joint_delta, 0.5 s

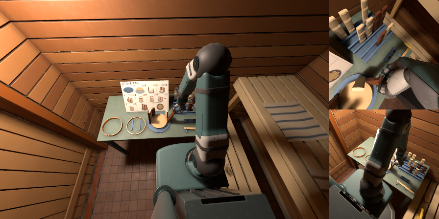R joints -4 35 125 21 97, 458 57 994, 4 60 -80, -6 -80 -60, 17, tips 14 31 124, 24 63 126, 7 63 125. Torso joints 807. Base. Head -4 58. Camera 9 168 1744, 53 -4 -85, -7 -100 0

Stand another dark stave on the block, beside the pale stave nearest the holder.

R444496492512556499t500500500i500500500m500500500 B500500500
